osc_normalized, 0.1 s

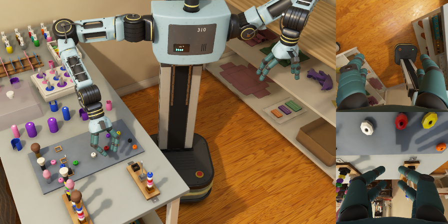R 469 -354 87, 52 26 -82, -43 90 1, 26, tips 18 -22 131, 19 21 131, -19 21 131, -19 -20 131. L 386 276 361, 0 0 -100, 0 -100 0, 112, tips 19 66 131, 19 -66 131, -19 -66 131, -19 66 131. Base. Camera 1333 -246 1076, -73 10 -68, 10 99 4

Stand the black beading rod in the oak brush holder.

[-0.049, -0.142, 0.014, -0.005, 0.000, 0.000, 0.53, 0.000, 0.000, 0.000, 0.000, 0.000, 0.000, 0.000, 0.000, 0.000, 0.000, 0.000, 0.000, 0.000, 0.000, 0.000, 0.000, 0.000, 0.000, -1.00, 0.000, 0.000, 0.000, 0.000, 0.000, 0.000, 0.000, 0.000, 0.000, 0.000, 0.000, 0.000, 0.000, 0.000, 0.000]
